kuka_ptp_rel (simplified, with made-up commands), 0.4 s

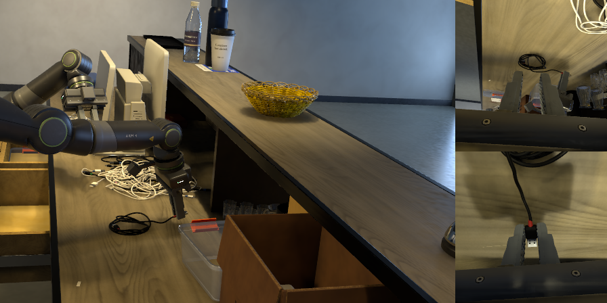R joints 72 -10 19 5 -72 12, 730 16 36, 25 9 -97, -19 98 4, 14. L joints 31 39 103 81 -102 -41, 534 249 173, 17 -62 -77, 97 26 0, 20. Torso joints 676. Camera 406 -1380 600, 29 92 -27, 96 -27 9

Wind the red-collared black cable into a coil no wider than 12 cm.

R: PTP_REL {A1 -0.87, A2 -3.84, A3 3.36, A4 -1.94, A5 -3.40, A6 -42.06}
R: GRIP(9.7)
